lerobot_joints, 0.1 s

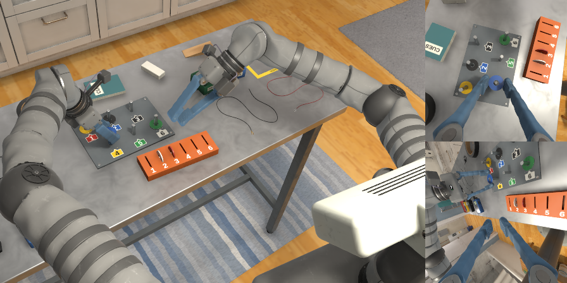R joints 76 26 -68 79 -94 82 -160, 598 32 178, -6 74 -68, 1 -68 -74, 18. L joints 95 27 -115 54 -69 71 -83, 708 179 61, 9 -42 -90, -98 -21 0, 35. Camera -58 352 1005, 52 -34 -78, -44 -89 10
{"right_j1.pos": 75.9, "right_j2.pos": 26.2, "right_j3.pos": -68.3, "right_j4.pos": 78.8, "right_j5.pos": -94.4, "right_j6.pos": 81.8, "right_j7.pos": -159.6, "right_grip.pos": 15, "left_j1.pos": 94.6, "left_j2.pos": 27.4, "left_j3.pos": -115.3, "left_j4.pos": 54.4, "left_j5.pos": -69.0, "left_j6.pos": 71.2, "left_j7.pos": -83.2, "left_grip.pos": 28}

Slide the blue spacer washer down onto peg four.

{"right_j1.pos": 75.9, "right_j2.pos": 26.1, "right_j3.pos": -68.3, "right_j4.pos": 78.8, "right_j5.pos": -94.4, "right_j6.pos": 81.8, "right_j7.pos": -159.6, "right_grip.pos": 15, "left_j1.pos": 94.3, "left_j2.pos": 27.3, "left_j3.pos": -115.3, "left_j4.pos": 54.2, "left_j5.pos": -69.0, "left_j6.pos": 71.0, "left_j7.pos": -83.3, "left_grip.pos": 21}
